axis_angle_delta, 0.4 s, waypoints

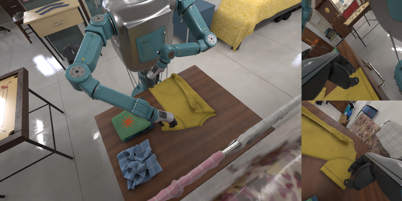R 582 -190 759, 0 0 -100, 51 86 0, 24, tips 15 27 125, 21 66 125, 4 66 125. L 306 -95 767, 0 0 -100, -2 100 0, 17, tips 15 -32 124, 21 -62 125, 4 -66 125. Base. Camera 859 -356 1430, -55 21 -81, 51 85 -12

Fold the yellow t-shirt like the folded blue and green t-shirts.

right position: -0.3 -0.1 -0.8; gripper: 2.4; thumb: 0.0 0.0 0.0; index: 0.0 0.1 0.0; middle: 0.0 0.0 0.0
left position: -0.2 -1.8 -1.6; rotation: -0.88 -0.45 0.15 0.2; gripper: 2.2; thumb: 0.0 0.4 0.0; index: 0.0 -0.3 0.0; middle: 0.0 0.0 0.0
base: 0.0 0.0 0.0
